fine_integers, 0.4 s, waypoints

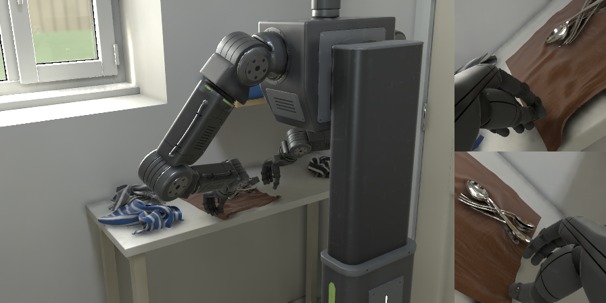R 421 -118 853, 10 4 -99, 99 3 10, 32, tips 13 17 105, 18 61 106, 3 62 106, -11 62 102, -23 63 92. L 395 96 817, 15 -5 -99, -99 0 -15, 0, tips 13 -46 103, 22 -42 104, 4 -38 101, -10 -43 102, -24 -44 92. Base. Camera -798 792 1420, 82 -50 -29, -53 -85 -3
42093,-11797,85292,21556,22172,1496,3163,1286,1722,10472,1778,6115,10554,309,6175,10562,-1076,6169,10231,-2320,6348,9200,39463,9572,81717,-21709,21698,-2190,0,1313,-4598,10260,2189,-4156,10376,362,-3806,10105,-1027,-4264,10241,-2351,-4371,9159,0,0,0

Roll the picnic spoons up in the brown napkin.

46761,-11166,86088,21606,23050,1475,4250,1264,1049,10462,1776,6803,10550,324,6811,10538,-1078,6813,10233,-2319,6957,9207,39450,9584,81719,-21709,21700,-2195,33,891,-3739,10496,2152,-4170,10340,326,-4291,10385,-1022,-4248,10233,-2347,-4378,9158,0,-3,0
